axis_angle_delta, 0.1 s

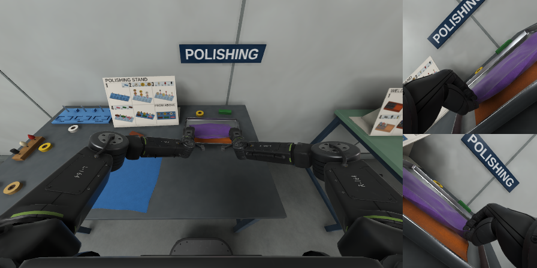R 650 -173 36, 50 -1 -87, 87 -3 50, 0, tips 12 34 103, 18 44 105, 3 45 104, -10 40 102, -23 42 92. L 659 51 36, 50 -2 -87, -87 3 -50, 0, tips 12 -26 105, 17 -38 104, 4 -38 105, -10 -39 102, -23 -41 92. Base. Head 0 48. Camera 134 -1 630, 67 0 -75, 0 -100 0

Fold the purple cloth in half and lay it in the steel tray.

right position: 0.0 0.0 0.0; gripper: 1.5; thumb: 0.1 -1.0 0.1; index: -0.1 1.0 0.0; middle: 0.0 1.0 0.1; ring: -0.1 1.5 0.1; little: -0.1 1.4 0.0
left position: 0.0 0.0 0.0; gripper: 1.2; thumb: 0.0 0.1 0.0; index: 0.1 -1.4 0.2; middle: 0.0 -1.3 0.1; ring: -0.1 -1.6 0.0; little: -0.1 -1.3 0.0
base: 0.0 0.0 0.0
